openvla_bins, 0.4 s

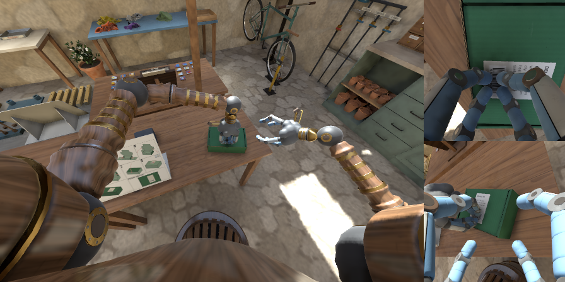R 296 -57 783, -61 -13 78, 42 78 46, 100, tips 0 -60 179, 60 0 179, 0 60 179, -59 0 179. L 97 -8 892, 0 56 83, -67 -61 41, 17, tips 0 19 179, 19 0 179, 0 -18 178, -18 1 179. Base. Camera 1626, 0 -56 -83

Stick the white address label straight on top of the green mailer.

128 128 128 128 128 128 131 128 128 128 128 128 128 128 128 128 128 128 128 115 111 106 128 128 128 38 128 130 128 131 128 128 128 124 128 124 128 127 128 128 128
